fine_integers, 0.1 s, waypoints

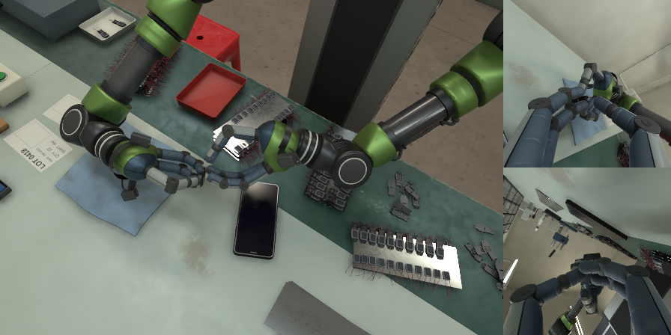R 402 -61 89, -40 89 -21, -69 -44 -58, 0, tips 0 -10 129, 12 -1 127, -12 12 133. L 383 -48 118, 76 -61 -22, -30 -64 71, 9, tips 0 18 140, 12 -13 147, -12 -5 146. Camera 637 151 621, -49 -25 -84, -56 82 9
40248,-6075,8942,-18231,4831,9624,0,0,-1047,12895,1151,-100,12702,-1152,1159,13295,38311,-4759,11845,19532,1386,11530,934,0,1785,13996,1151,-1264,14686,-1152,-454,14647

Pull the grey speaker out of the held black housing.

40258,-6086,8955,-18290,4893,9554,65,0,-54,12231,1152,-95,12634,-1151,-344,12383,38344,-4804,11814,19595,1420,11569,923,0,1324,14170,1151,-1246,14596,-1151,-1467,14535
